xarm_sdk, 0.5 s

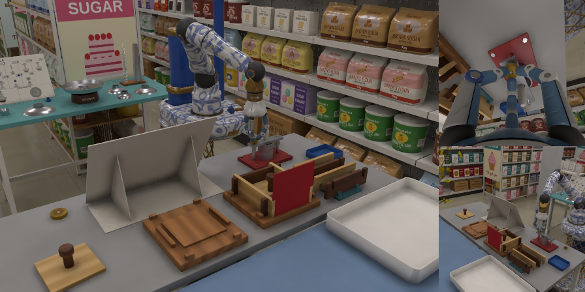R 508 -65 115, 1 1 -100, -59 81 0, 15, tips 0 -15 145, 14 8 145, -13 8 145. Base. Camera 1604 -945 700, -76 50 -41, 55 83 -1
arm.set_servo_cartesian([507.5, -65.0, 114.6, 179.8, 1.0, -144.0])
arm.set_gripper_position(91)
arm.move_thumb(0.0, -15.0, 144.5)
arm.move_index(14.3, 7.8, 144.7)
arm.move_middle(-13.4, 7.8, 145.2)
base.move(0.0, 0.0, 0.0)

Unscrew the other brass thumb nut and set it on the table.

arm.set_servo_cartesian([507.5, -68.2, 117.3, 179.3, 0.8, -153.8])
arm.set_gripper_position(160)
arm.move_thumb(0.0, -22.7, 146.0)
arm.move_index(17.3, 10.4, 145.0)
arm.move_middle(-19.8, 10.7, 146.7)
base.move(0.1, 0.2, 0.0)
